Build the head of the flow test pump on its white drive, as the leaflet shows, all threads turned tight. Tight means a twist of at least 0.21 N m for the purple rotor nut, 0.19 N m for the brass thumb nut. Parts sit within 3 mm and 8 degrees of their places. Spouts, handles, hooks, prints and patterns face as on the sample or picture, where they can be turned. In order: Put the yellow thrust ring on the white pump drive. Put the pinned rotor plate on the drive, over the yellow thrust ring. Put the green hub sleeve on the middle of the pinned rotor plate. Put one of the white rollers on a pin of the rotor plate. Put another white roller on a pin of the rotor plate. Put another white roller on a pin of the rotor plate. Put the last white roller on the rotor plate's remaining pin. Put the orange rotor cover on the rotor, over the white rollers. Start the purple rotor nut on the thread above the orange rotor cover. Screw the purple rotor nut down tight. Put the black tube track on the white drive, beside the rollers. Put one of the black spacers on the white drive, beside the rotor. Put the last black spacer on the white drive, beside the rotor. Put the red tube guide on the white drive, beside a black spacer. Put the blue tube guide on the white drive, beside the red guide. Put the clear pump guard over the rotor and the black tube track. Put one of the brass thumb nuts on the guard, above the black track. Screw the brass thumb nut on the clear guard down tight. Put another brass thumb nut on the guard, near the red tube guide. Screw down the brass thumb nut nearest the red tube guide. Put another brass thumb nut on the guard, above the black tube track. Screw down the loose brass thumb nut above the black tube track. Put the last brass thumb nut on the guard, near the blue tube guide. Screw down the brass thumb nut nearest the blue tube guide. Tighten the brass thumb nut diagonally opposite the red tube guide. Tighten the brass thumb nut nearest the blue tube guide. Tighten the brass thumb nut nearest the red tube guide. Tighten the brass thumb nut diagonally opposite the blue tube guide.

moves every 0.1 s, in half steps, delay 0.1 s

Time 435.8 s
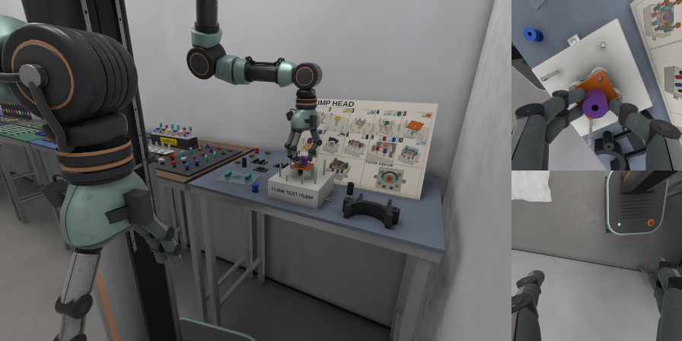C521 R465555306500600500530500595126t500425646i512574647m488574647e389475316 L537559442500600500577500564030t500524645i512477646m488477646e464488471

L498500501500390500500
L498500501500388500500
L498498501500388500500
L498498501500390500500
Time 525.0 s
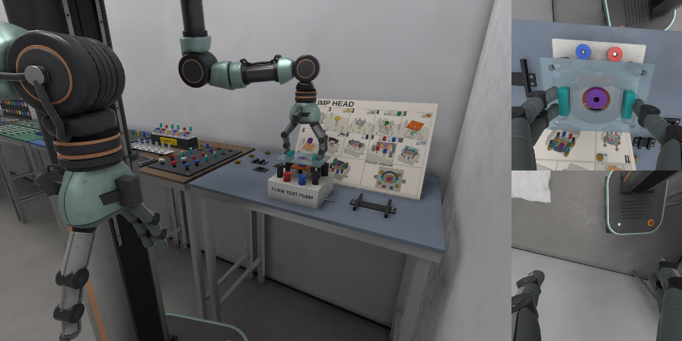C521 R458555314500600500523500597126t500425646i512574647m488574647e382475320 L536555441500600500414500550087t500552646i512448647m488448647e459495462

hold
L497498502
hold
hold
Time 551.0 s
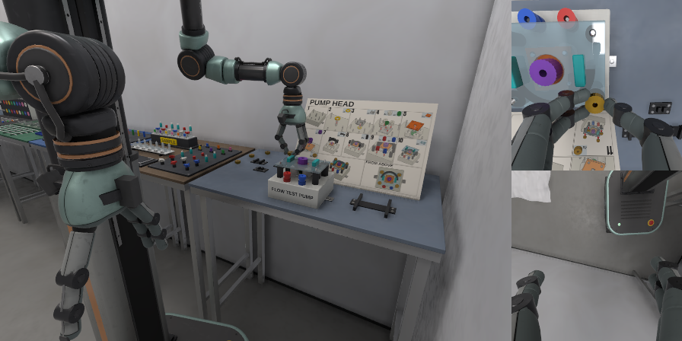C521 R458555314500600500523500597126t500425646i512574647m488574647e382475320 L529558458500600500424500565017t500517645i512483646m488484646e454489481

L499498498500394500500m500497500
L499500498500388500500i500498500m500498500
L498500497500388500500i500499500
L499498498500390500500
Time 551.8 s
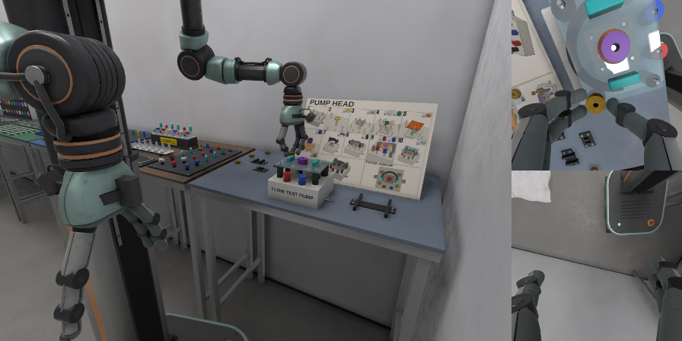C521 R458555314500600500523500597126t500425646i512574647m488574647e382475320 L529558457500600500436500423021t500519646i512481647m488481646e454489480

L500498500500482500500t500496499i500503499m500502500
L498500501500564500500t500488496i500507497m500506497
L498500501500604500500t500480492i500513495m500512495
L498498501500612500500t500480491i500514494m500514494
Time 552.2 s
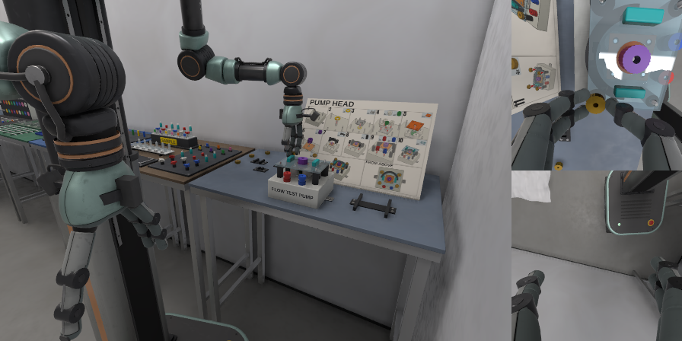C521 R458555314500600500523500597126t500425646i512574647m488574647e382475320 L529559457500600500433500426015t500517645i512485646m488485646e454489480

L499498503500612500500t500484493i500511496m500511496
L499498503500612500500t500487495i500510497m500510497
L500498504500614500500t500488495i500508497m500508497
L502498503500612500500t500490497i500507498m500507498
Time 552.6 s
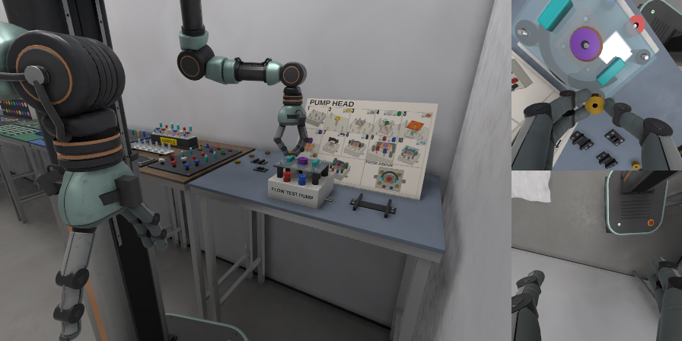C521 R458555314500600500523500597126t500425646i512574647m488574647e382475320 L529559457500600500400500500014t500516645i512485646m488485646e454489480

L502498503500612500500t500497499i500503499m500502499
L501498502500598500500t500501500i500499500m500499500
L501498502500522500500t500502500i500498500m500498500
L500498500500436500500t500503500i500497500m500497500
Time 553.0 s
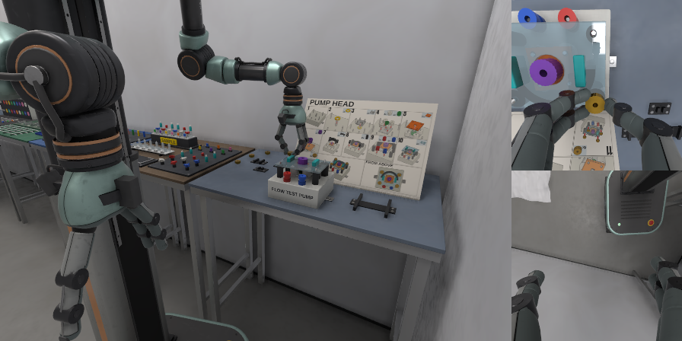C521 R458555314500600500523500597126t500425646i512574647m488574647e382475320 L529559458500600500424499565017t500518645i512484646m488484646e454489481

L499500498500396500500m500497500
L499500498500388500500t500502499i500498499
L499498498500388500500
L499498498500390500500t500501500i500498500m500499500
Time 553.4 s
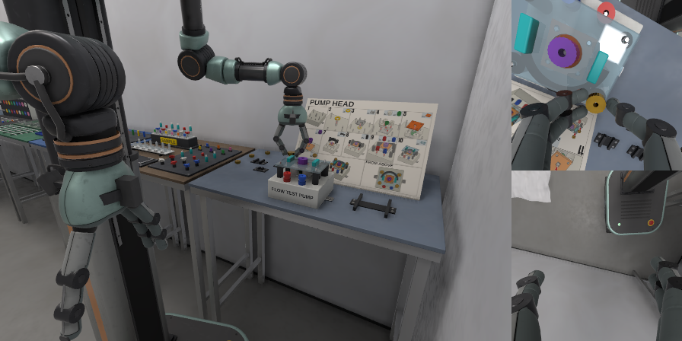C521 R458555314500600500523500597126t500425646i512574647m488574647e382475320 L529559457499600500400499496022t500520645i512481646m488481646e454489481

L499500498500388500500m500499500
L499500498500390500500t500498501i500502501m500503501
L499498498500388500500t500496501i500504501
L502498499500402500500t500496500m500504500
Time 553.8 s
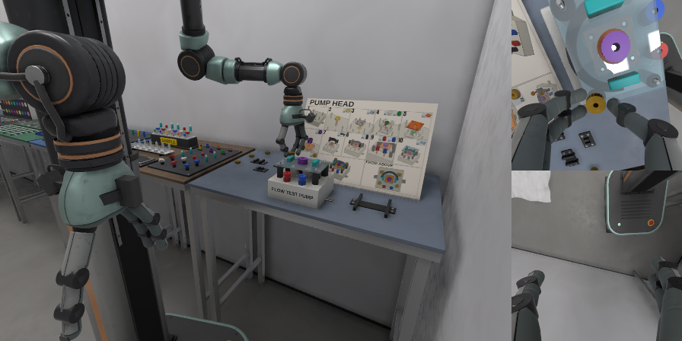C521 R458555314500600500523500597126t500425646i512574647m488574647e382475320 L529559457500600499436499423022t500520645i512481647m488481647e454489480

L500500500500482500500t500497499i500502499m500503499
L498500501502564499500t500488496i500508497m500509497
L498498501502604499500t500481492i500514495m500514495
L498498501500612500500t500483492
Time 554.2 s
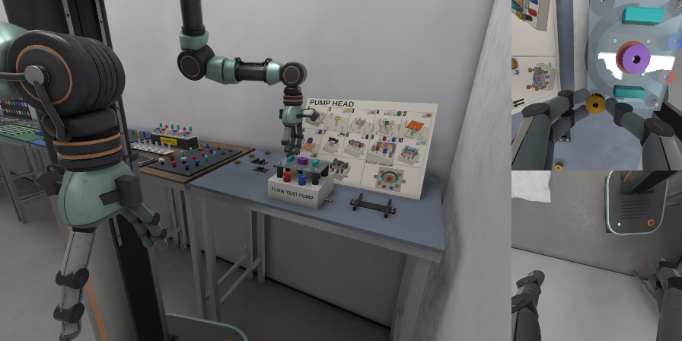C521 R458555314500600500523500597126t500425646i512574647m488574647e382475320 L529559457500600500433500426015t500517645i512485646m488485646e454489480

L499498503500612500500t500489495i500508497m500508497
L499498503500612500500t500491496i500506498m500507498
L499498503500610500500m500506498
L501498502500608500500t500493497i500504498m500505498
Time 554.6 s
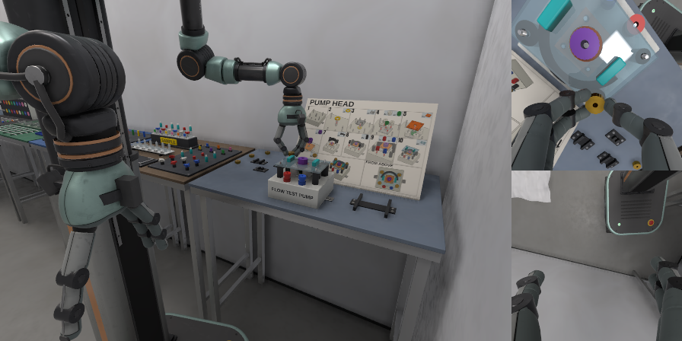C521 R458555314500600500523500597126t500425646i512574647m488574647e382475320 L529559457500600500400500500014t500516645i512485646m488485646e454489480

L501498502500590500500t500498499i500502499m500502499
L501498502500570500500t500501500i500499500m500499500
L501498502500540500500t500502500i500498500m500498500
Lt500503500i500497500m500496500
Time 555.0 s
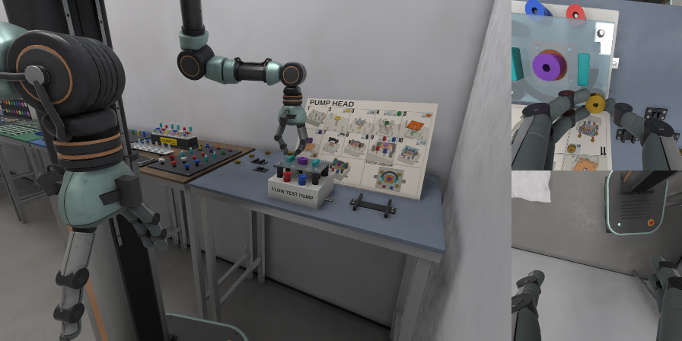C521 R458555314500600500523500597126t500425646i512574647m488574647e382475320 L529559458500600500418500557017t500518645i512483646m488485646e454489481

Lt500503500i500497500m500496500
hold
L497500499500492500500i500498500m500497500
L497498499500458500500t500501500
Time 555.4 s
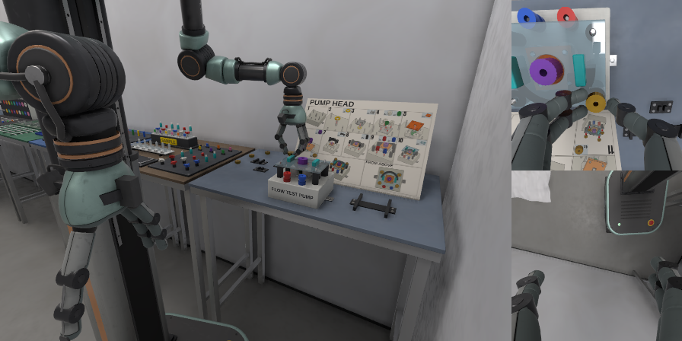C521 R458555314500600500523500597126t500425646i512574647m488574647e382475320 L529559458500600500419500558024t500521645i512480646m488481646e454489481

L497498499500420500500i500499500
L499500498500402500500t500501500i500499500
L499500498500400500500
L499498498500398500500
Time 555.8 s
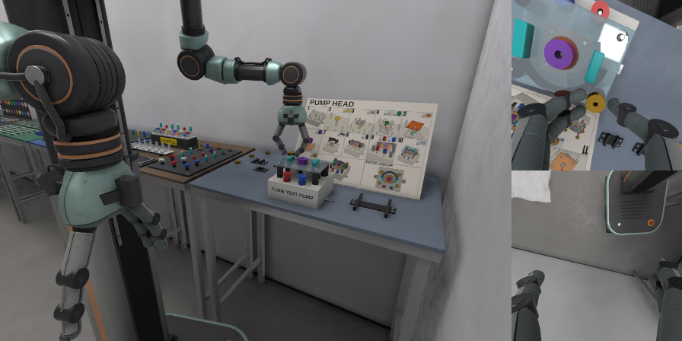C521 R458555314500600500523500597126t500425646i512574647m488574647e382475320 L529559457500600500400500504026t500522645i512479646m488479646e454489480

L499498498500400500500
L501498497500398500500
L501500497500400500500t500496500i500503500m500503500
L500500500500398500500i500504500m500504500
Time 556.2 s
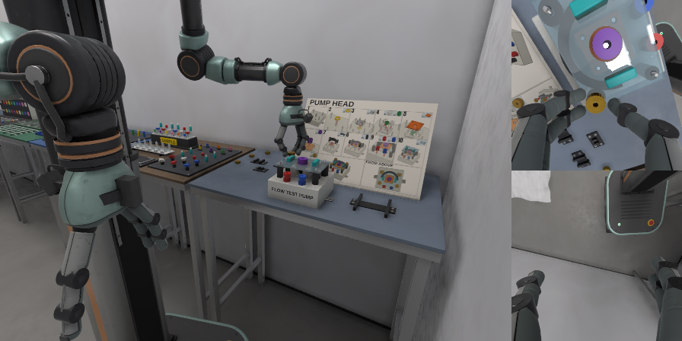C521 R458555314500600500523500597126t500425646i512574647m488574647e382475320 L529558457500600500425500434026t500522645i512479646m488479646e454489480

L500498500500412500500t500496500i500504500m500504500
L500498500500486500500t500496500i500504500m500504500
L500498500500566500500t500497499i500502500m500502500
L498498501500604500500t500489495i500508497m500507497
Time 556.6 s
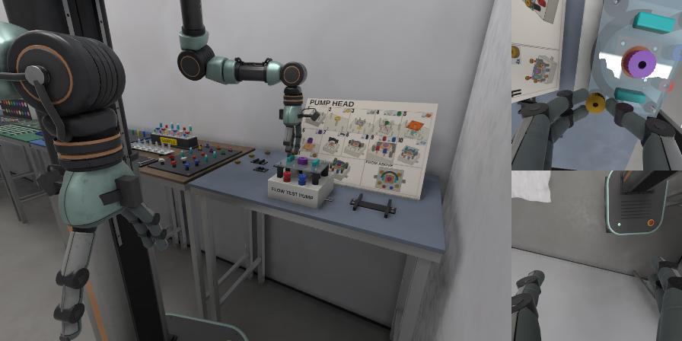C521 R458555314500600500523500597126t500425646i512574647m488574647e382475320 L529559457500600500449500414018t500518645i512483646m488483646e454489480

L498500501500612500500t500486494i500510496m500510496
L499500503500610500500t500485494i500510496m500511496
L499498503500614500500i500510496
L499498503500612500500t500484494i500511496m500511496
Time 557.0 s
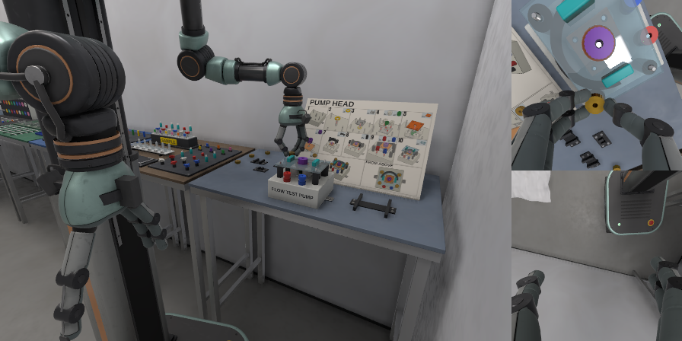C521 R458555314500600500523500597126t500425646i512574647m488574647e382475320 L529559457499600500402500479014t500516644i512485645m488485646e454489480

L501498502500612500500t500488495i500509497m500509497
L501498502500610500500t500496498i500503499m500503499
L501498502500596500500t500501500i500499500m500499500
L501498502500520500500t500502500i500498500m500498500
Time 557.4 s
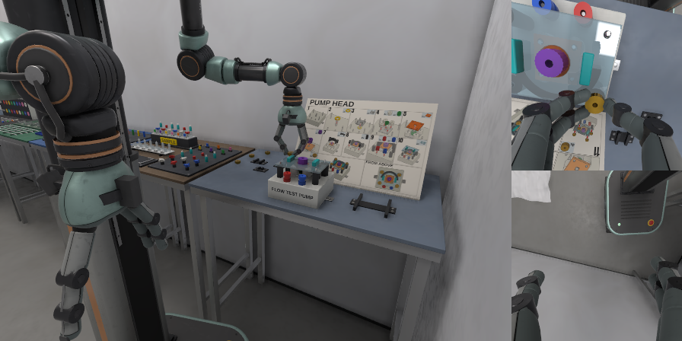C521 R458555314500600500523500597126t500425646i512574647m488574647e382475320 L529559458500600501418500557015t500517645i512485646m488484646e454489480

L500498500500436500500t500503500i500497500m500497500
L499498498500396500500
L499500498500390500500
L499500498500390500500
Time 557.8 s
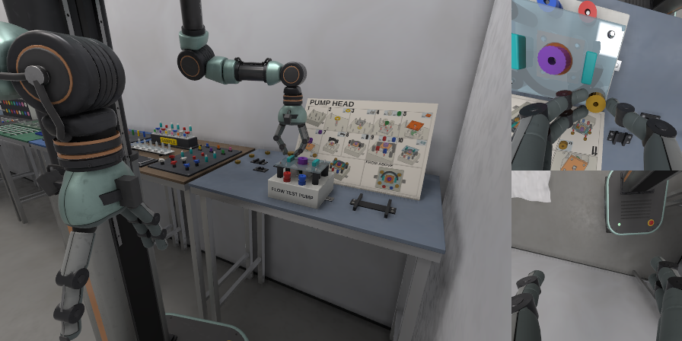C521 R458555314500600500523500597126t500425646i512574647m488574647e382475320 L529559457500600501401500516021t500520645i512481646m488482646e454489480

L499498498500390500500
L499498498500388500500t500501500i500499500m500499500
L501498497499390498500t500497501i500502501m500503501
L501500497499390498500i500503501
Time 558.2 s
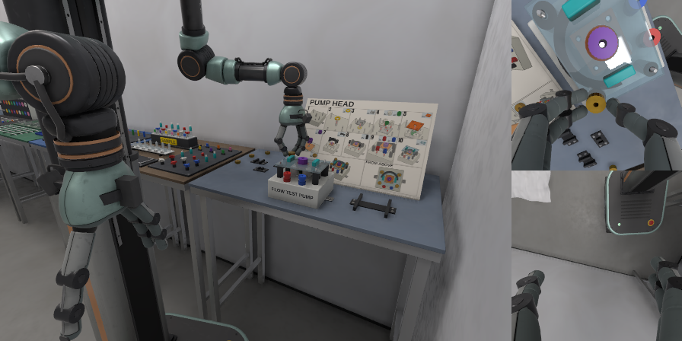C521 R458555314500600500523500597126t500425646i512574647m488574647e382475320 L529559457499600500422500438022t500520645i512481646m488481646e454489480

L500500500500406500500t500496500i500504500m500504500
L498500501500482500500t500495498i500503499m500504499
L498498501500562500500t500485494i500510496m500510496
L498498501500604500500t500480491i500514494m500514494
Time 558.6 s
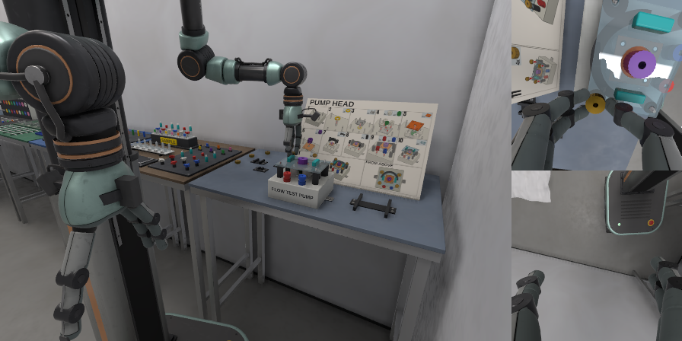C521 R458555314500600500523500597126t500425646i512574647m488574647e382475320 L529559457500600500449500414016t500517645i512484646m488484646e454489480

L499498503500614500500t500483492i500512495m500512495
L499498503500614500500t500482492i500513495m500513495
L499498503500610500500t500483493
L501498502500612500500t500484493i500512496m500512496
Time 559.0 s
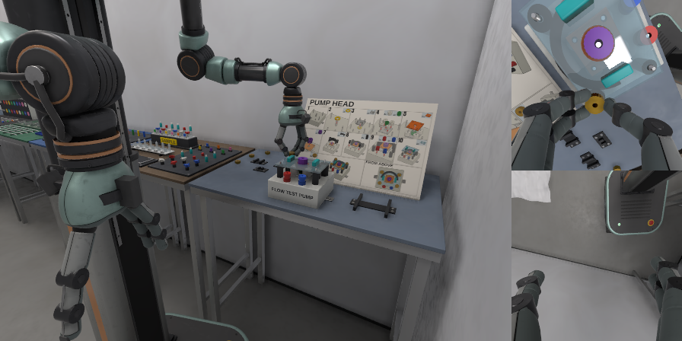C521 R458555314500600500523500597126t500425646i512574647m488574647e382475320 L529559457500600500402500479013t500516645i512485646m488485646e454489480

L501498502500612500500t500488495i500509497m500509497
L501496502500612500500t500496498i500503499m500503499
L501498502500596500500t500501500i500499500m500499500
L501498502500520500500t500502500i500498500m500498500
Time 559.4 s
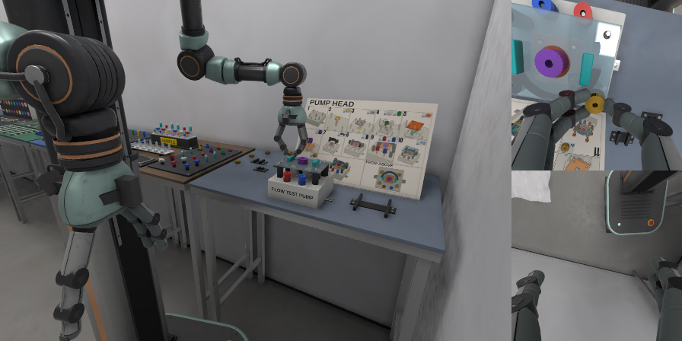C521 R458555314500600500523500597126t500425646i512574647m488574647e382475320 L529559458500600500419500558015t500517645i512484646m488485646e454489480

L500498500500434500500t500503500i500497500m500497500
L499498498500396500500i500497500m500497500
L499500498500390500500t500502500
L499500498500390500500
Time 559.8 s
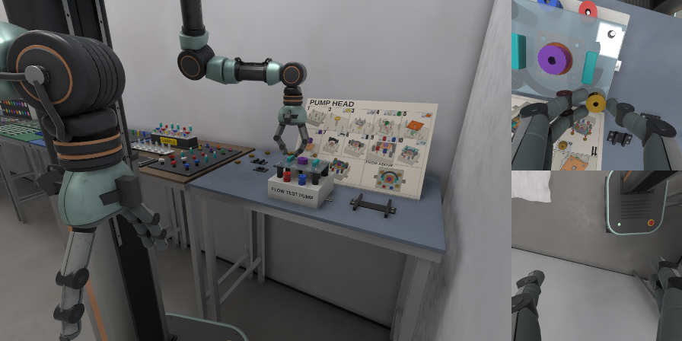C521 R458555314500600500523500597126t500425646i512574647m488574647e382475320 L529559458500600500401500517022t500520645i512481646m488482646e454489480

L499498498500388500500m500499500
L499498498500388500500t500501500i500499500m500498500
L499498498500388500500t500496500i500503500m500504500
L499500498500388500500i500504500
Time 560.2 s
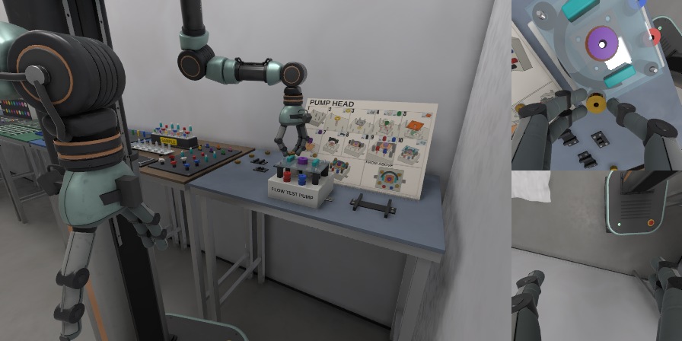C521 R458555314500600500523500597126t500425646i512574647m488574647e382475320 L529559457499600500421500439024t500521645i512480646m488480646e454489480

L501500497500404500500t500496500
L500498500500482500500i500501500m500501500
L498498501500562500500t500489495i500507497m500508497
L498500501500602500500t500481491i500513494m500514494
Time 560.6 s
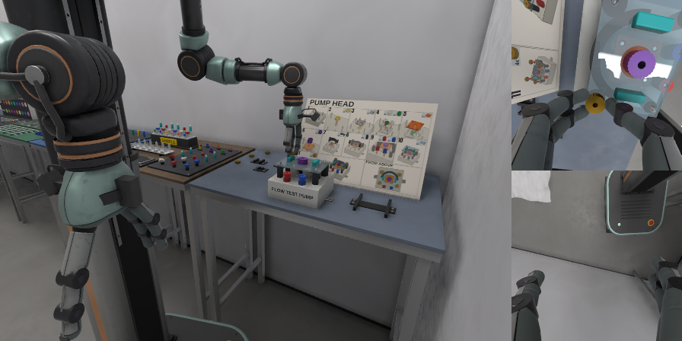C521 R458555314500600500523500597126t500425646i512574647m488574647e382475320 L529559457499600500448499415018t500518646i512483646m488484647e454489480

L499500503500610500500t500480491i500514495m500514494
L499498503499612498500t500480491i500514495m500515494
L499498503499612498500t500479490i500515495m500516494
L501498502500614500500
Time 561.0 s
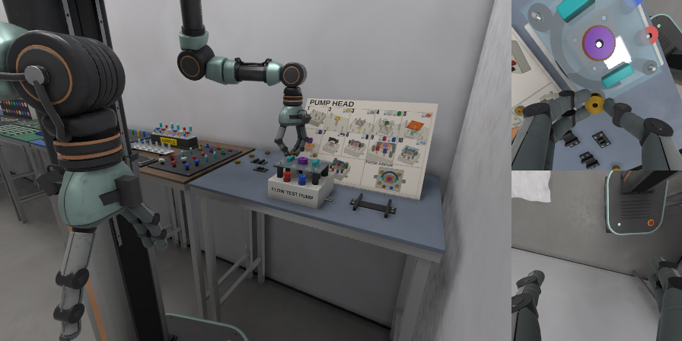C521 R458555314500600500523500597126t500425646i512574647m488574647e382475320 L529559457500600500402500479013t500515644i512485645m488486645e454489480

L501498502500614500500t500484493i500511496m500512495
L501498502500612500500t500495498i500504499m500504499
L501498502500596500500t500501500i500499500m500499500
L501498502500520500500t500502500i500498500m500498500
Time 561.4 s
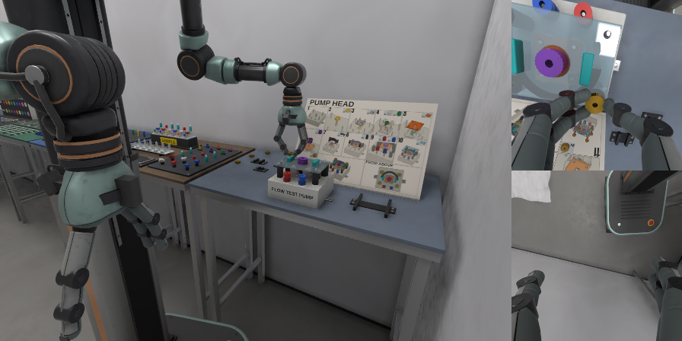C521 R458555314500600500523500597126t500425646i512574647m488574647e382475320 L529559458500600500418500557014t500517645i512485646m488485646e454489481

L500498500500436500500t500502500i500497500m500497500
L499498498500396500500t500502500
L499500498500390500500m500498500
L499500498500388500500t500500499
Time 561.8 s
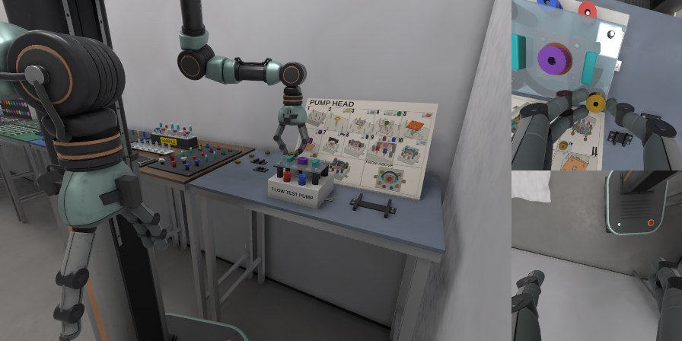C521 R458555314500600500523500597126t500425646i512574647m488574647e382475320 L529559458500600500401500517021t500520645i512482646m488482646e454489481

L499500498500388500500
L499498498500390500500i500499500m500499500
L499498498500388500500t500502501i500503501m500503501
L501498497500390500500t500503501
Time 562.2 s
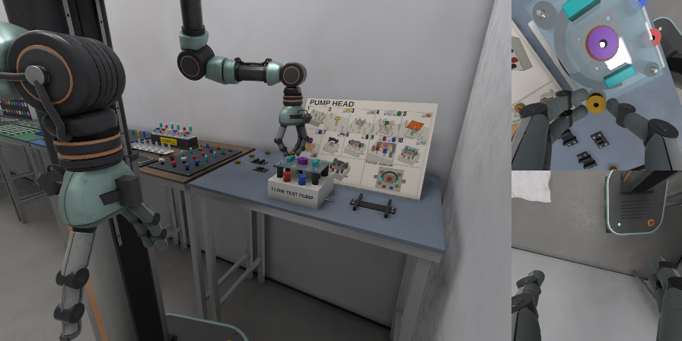C521 R458555314500600500523500597126t500425646i512574647m488574647e382475320 L529559457500600500421500439022t500520644i512481646m488481646e454489480

L502500499500402500500i500504500m500504500
L500500500500480500500t500493498i500504498m500505498
L498498501500564500500t500482494i500511495m500512495
L497498499500604500500t500474488i500519491m500518491
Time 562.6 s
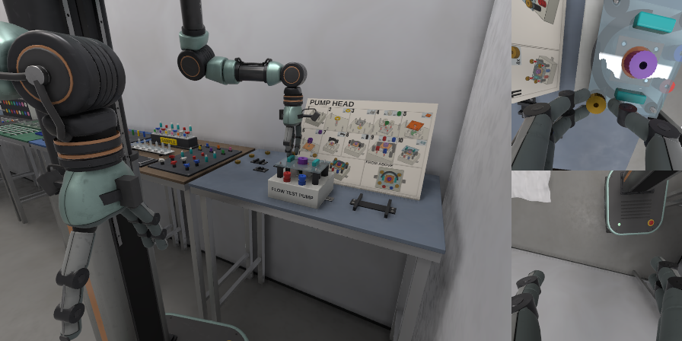C521 R458555314500600500523500597126t500425646i512574647m488574647e382475320 L529559457500600500449500414017t500519644i512485646m488485646e454489480

L498498501500612500500t500481492i500515494m500514494
L498498501500612500500t500483493i500514495
L499498503500612500500t500484493i500513495m500513495
L499498503500612500500
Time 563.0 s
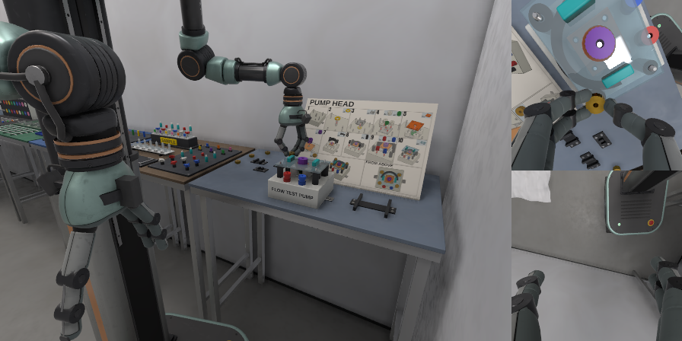C521 R458555314500600500523500597126t500425646i512574647m488574647e382475320 L529559457500600500402500479013t500516644i512486645m488487645e454489480

L499498503500608500500t500488496i500510497m500510497
L499498503500590500500t500496499i500503499m500503499
L499498503500570500500t500501500i500499500m500499500
L498498501500538500500t500502500i500498500m500498500
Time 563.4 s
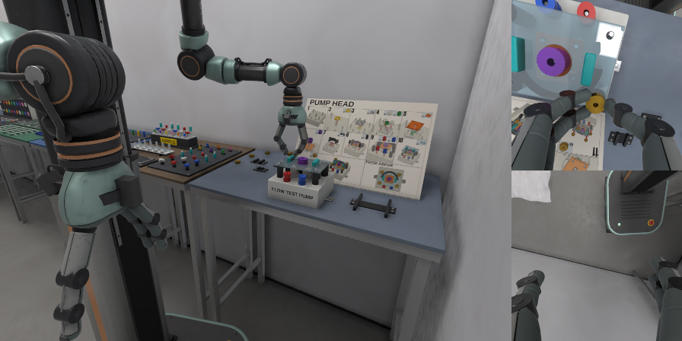C521 R458555314500600500523500597126t500425646i512574647m488574647e382475320 L529559458500600500413500550015t500517644i512485646m488486646e454489481

Lt500503500i500498500m500497500
hold
Lt500500499m500499499
L500500500500492500500i500500499
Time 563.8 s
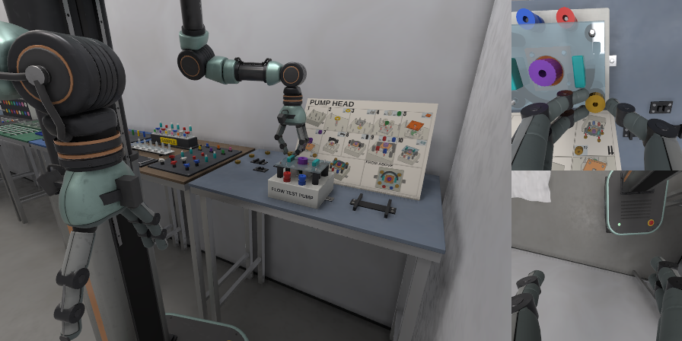C521 R458555314500600500523500597126t500425646i512574647m488574647e382475320 L529559458500600500419500559020t500520644i512482646m488483646e454489481

L500500500500458500500
L499498498500420500500
L499498498500402500500
L499498498500398500500
